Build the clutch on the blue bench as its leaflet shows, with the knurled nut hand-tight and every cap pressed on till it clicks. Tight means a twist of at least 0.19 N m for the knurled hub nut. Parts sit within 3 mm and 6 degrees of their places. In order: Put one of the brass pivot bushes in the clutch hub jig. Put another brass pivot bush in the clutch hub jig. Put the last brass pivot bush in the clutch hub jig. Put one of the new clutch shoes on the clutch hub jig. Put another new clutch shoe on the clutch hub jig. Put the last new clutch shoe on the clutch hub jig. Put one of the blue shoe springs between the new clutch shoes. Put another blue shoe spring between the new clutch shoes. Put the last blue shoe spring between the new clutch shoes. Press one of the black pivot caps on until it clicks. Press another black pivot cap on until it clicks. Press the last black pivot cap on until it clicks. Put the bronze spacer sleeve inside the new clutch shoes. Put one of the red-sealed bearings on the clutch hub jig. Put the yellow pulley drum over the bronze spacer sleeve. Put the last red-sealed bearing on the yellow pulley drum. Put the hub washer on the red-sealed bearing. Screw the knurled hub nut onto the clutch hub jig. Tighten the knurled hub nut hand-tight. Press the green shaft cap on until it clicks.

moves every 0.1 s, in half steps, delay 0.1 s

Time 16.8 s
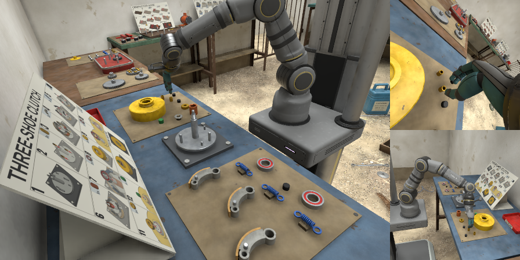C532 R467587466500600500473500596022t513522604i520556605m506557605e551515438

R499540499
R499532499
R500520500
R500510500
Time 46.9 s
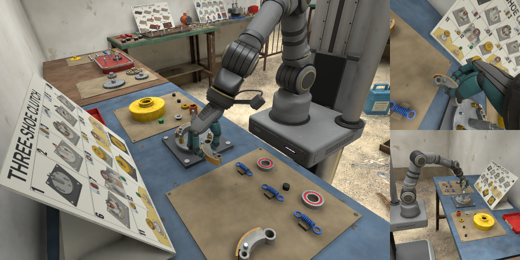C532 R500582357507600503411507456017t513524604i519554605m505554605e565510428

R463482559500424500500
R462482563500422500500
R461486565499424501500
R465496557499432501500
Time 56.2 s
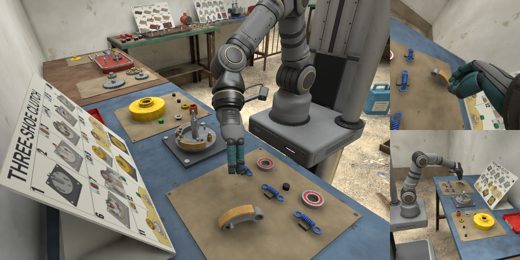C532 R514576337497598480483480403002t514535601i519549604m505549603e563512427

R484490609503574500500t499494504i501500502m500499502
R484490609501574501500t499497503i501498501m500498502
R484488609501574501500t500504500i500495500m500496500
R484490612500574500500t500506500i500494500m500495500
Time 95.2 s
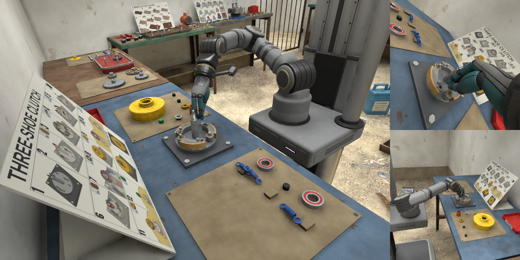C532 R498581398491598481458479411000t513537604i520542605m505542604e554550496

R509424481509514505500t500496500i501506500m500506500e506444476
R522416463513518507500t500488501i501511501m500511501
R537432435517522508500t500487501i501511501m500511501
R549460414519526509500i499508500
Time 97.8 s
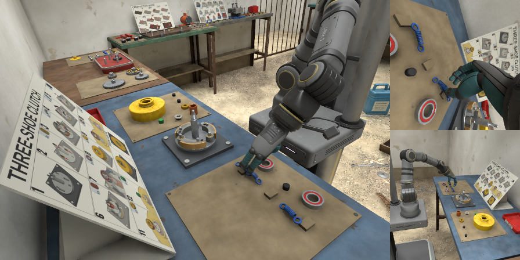C532 R527590348479593530419501441018t513524605i520555605m505555605e592514414

R499528501
hold
hold
hold
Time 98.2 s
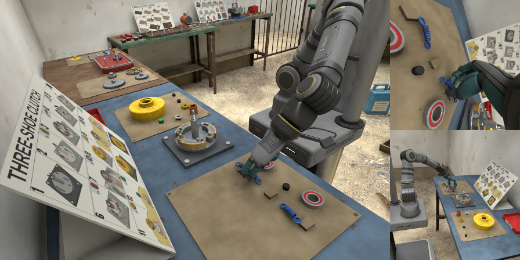C532 R527594348480593530419501441018t513524605i520555605m505555605e593515412

hold
Rt500506500i500496500m500495500
R499500501
Ri500495500m500495500
Rt500505500i500495500m500494500
Rt499500500i500495500m500499500
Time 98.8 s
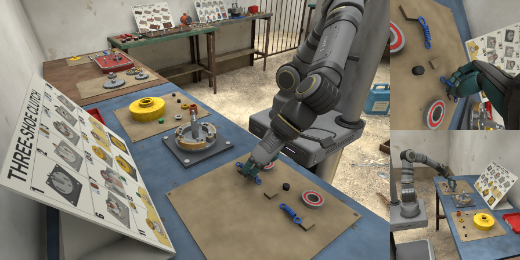C532 R527594348480593530419501441010t513528605i520551605m505550606e593515412

Rt500504499i500499500m500498499
Rt501511496i499497498m500496497
Rt502517494i499495498m500494497
Ri499494497m499493496
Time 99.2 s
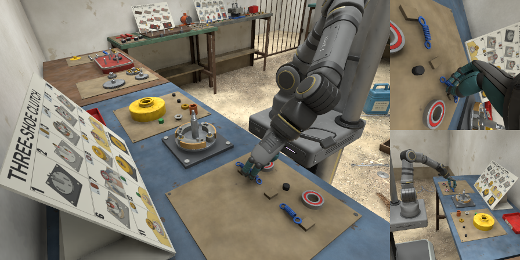C532 R527594348480593530419501441008t513529605i520550606m505549606e593515412

R497498500i499493498m499492497
R497490500
R499478501
R499468501i499493497
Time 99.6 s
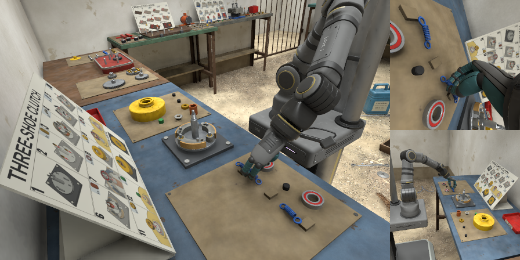C532 R527594348480593530419501441006t513530604i520550605m505549605e593515412

R499464501
R499468501e486492517
R499478501
R497488500
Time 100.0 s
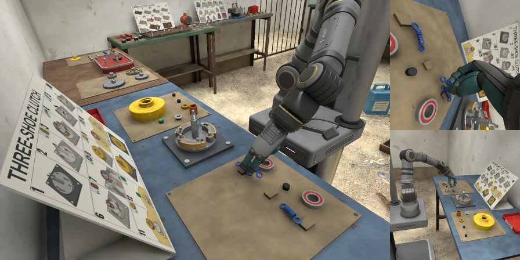C532 R527588348480593530419501441006t513530604i520549605m505549606e592513415

hold
hold
hold
R486486514494518500500
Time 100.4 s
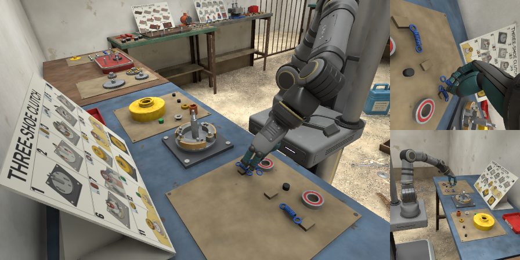C532 R527586348480593530419501441006t513530604i520549605m505549606e591513416

R474472528489538500500
R464468540484556502500
R459476546484564502500
R457482548483566503500e505508483
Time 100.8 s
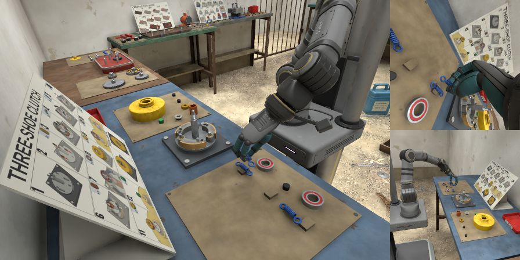C532 R523582353486595527408498462006t513530604i520549605m505549606e591513417

R456486549483568506500e504510479
R457488548483568509500e506512473
R459490546485568510500e508518466
R460492545486566512500e508522460
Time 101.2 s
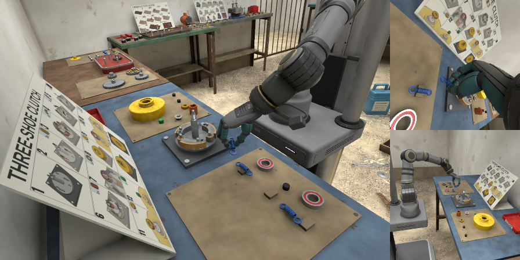C532 R516580361493597521400492503006t513530604i520549605m505549606e592514413

R459492546488568513500e502526458
R459494546489568514500e497528453
R459494546490568516500e492532451
R457496548492566517500e487534449
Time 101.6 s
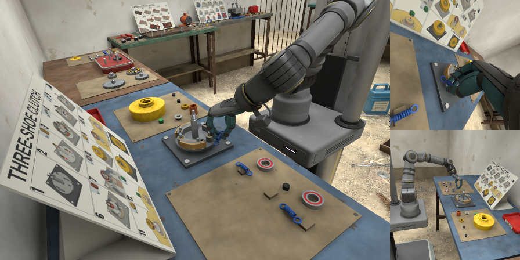C532 R509579369493598516411486544006t513530604i520549605m505549606e593518406

R457502551495564517500e479536450
R461510546496558516500
R468518536499548513500
R479518522500530508500
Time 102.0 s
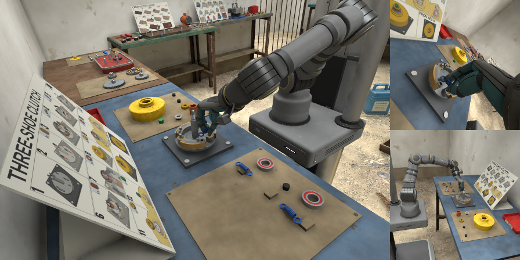C532 R502580377489598516437481575006t513530604i520549605m505549606e589524397

R490512510
hold
hold
hold
R499504501501494499500
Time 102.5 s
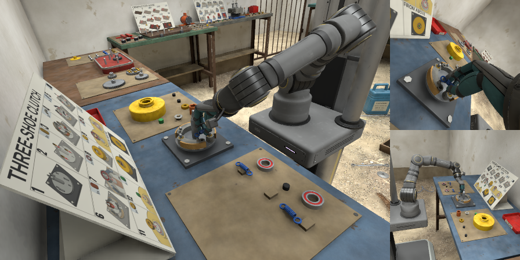C532 R500582379488598518444479580006t513530604i520549605m505549606e587528393

R499508501506488497500
R500512500
R499514499
R497514500
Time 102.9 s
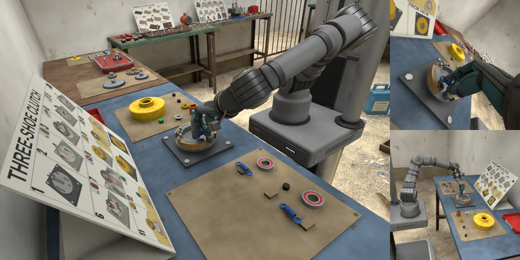C532 R500583379488597519440478577006t513530604i520549605m505549606e588528393

R497512503
R499508501
hold
R499502501
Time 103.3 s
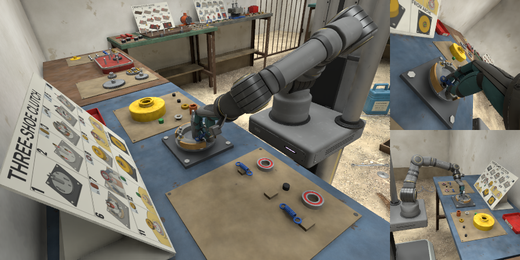C532 R500585379488597519440477577006t513530604i520549605m505549606e588529393

hold
hold
R499500501t500511496i499495498m500494497
Rt500504499i500498500m500498499
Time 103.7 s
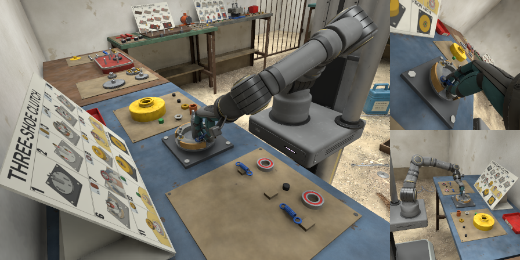C532 R500586379488597519440477577006t513530604i520549605m505549606e588529392

Rt500499500i500501500m500501500
R499498501t500499500i500501500m500501500
R499494501t500498500i500502500m500502500
R500488500500498500500t500498500i500503500m500502500
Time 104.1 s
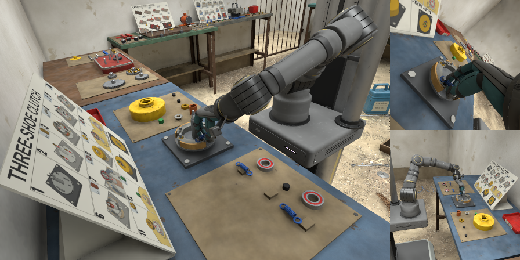C532 R500586379488597519440477577010t513528605i520551605m505550606e588529392

R504472493499494499500t500497500i500503500m500503500
R514460480496486499500m500503500
R531462455493472499500e524470536
R551474432489458497500e532466544
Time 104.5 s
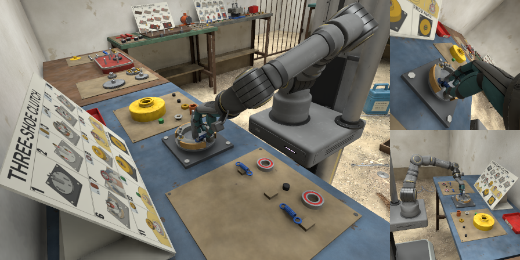C532 R501581377488598518437478575015t513525605i520554605m505553606e589527394

R562488415486446495500e535466550
R566496408484440493500e529466550
R567500406484436490500e518468550
R567500404486434489500e507470548
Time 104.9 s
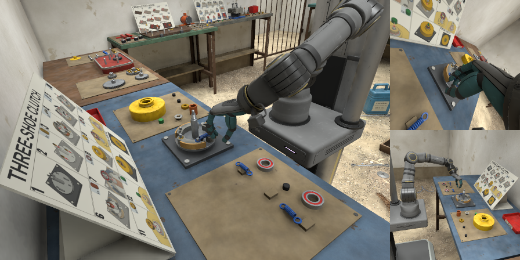C532 R511578363487599507417485554017t513525605i520554605m505554606e595521403

R567502404486432486500
R564502404486432486500
R566502405487432485500
R564504404488436483500
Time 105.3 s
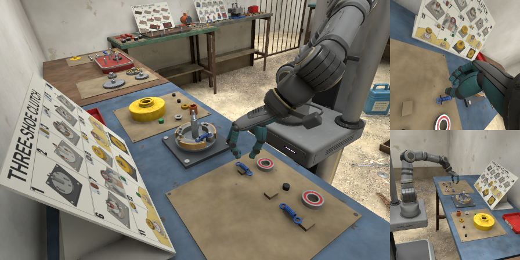C532 R523579345494600494402495517017t513525605i520554605m505554606e596516410

R563506405491440483500
R557512411493446485500
R545518430495456487500
R531524450496468490500e499512477
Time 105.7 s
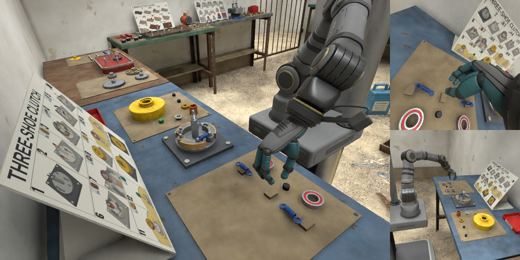C532 R537580327508599489403505476017t513525605i520554605m505554606e592516409

R515520473497482494500e505512483
R505514489e508508488
Re504504496
hold
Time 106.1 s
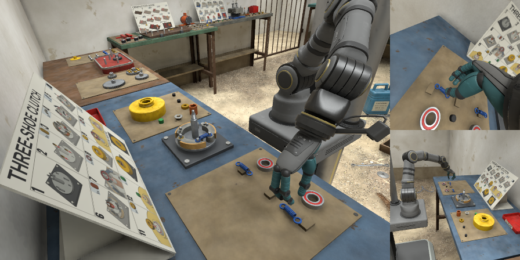C532 R540584321512599489407508465017t513525605i520554605m505554606e593518406

hold
hold
R497518503t500498499i500502500m500502499
R497538503
R497552503501500499500t500498500
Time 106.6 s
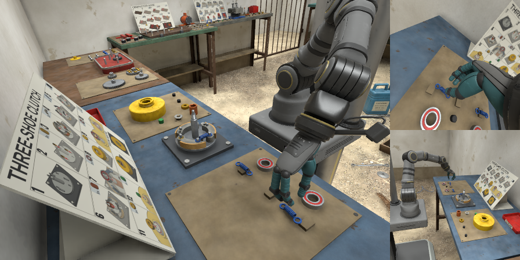C532 R540585322512599489407508465017t513525605i520554605m505554606e593518406

R497552503m500501500
R499540501
R499526501
R499514501
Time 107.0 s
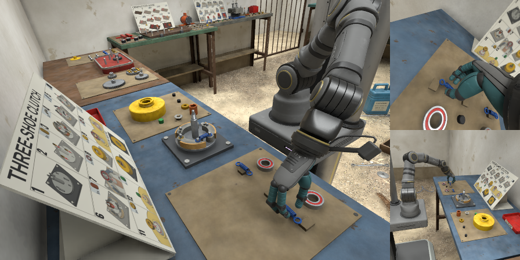C532 R540594322513599489407508465021t513523604i520556605m505556605e594520403

hold
hold
hold
Rt500503500i500498500m500498500
Rt500505500i500495500m500496500
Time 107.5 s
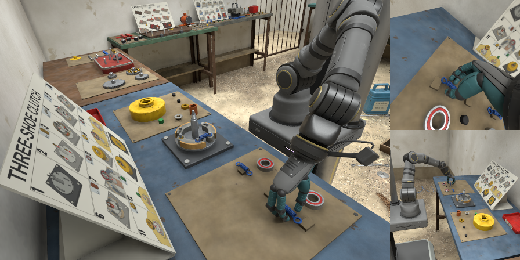C532 R540595322513599489407508465020t513523605i520556605m505556605e594521403

Rt500505500m500496500
Rt500505500i500495500m500496500
Rt500505500i499495500m500495500
Rt500505500i500495500
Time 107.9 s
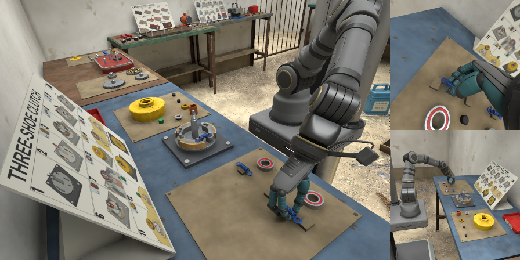C532 R540595322513599489407508465010t513528605i520550605m505551605e594521403

Rt500500499i499500500m500495500
R499498501t500505498i499498499m500499499
R499494501t501511496i499495498m500497498
R499484501t501517494i499492497m499495497
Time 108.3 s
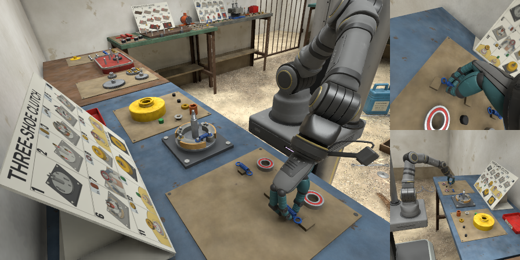C532 R540595322513599489407508465008t513528604i520550605m506549605e594521403

R499474501
R499466501m499493497
R499464501t502514495
R499472501
